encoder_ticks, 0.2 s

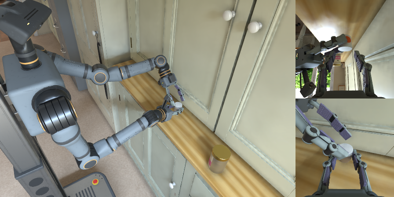R joints 3 -6 102 19 -39 154, 647 -135 57, 91 24 -33, 26 -97 0, 41. L joints 58 -19 40 32 -82 -71, 654 -126 100, 6 -71 -71, 100 8 0, 58. Torso joints 762. Camera 74 -764 838, 40 65 -65, 85 -52 0
2087,1981,3213,2264,1610,3801,41,2705,1835,2498,2417,1110,1245,58,762

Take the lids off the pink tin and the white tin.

2087,1981,3213,2264,1610,3800,30,2708,1834,2467,2418,1137,1231,56,762
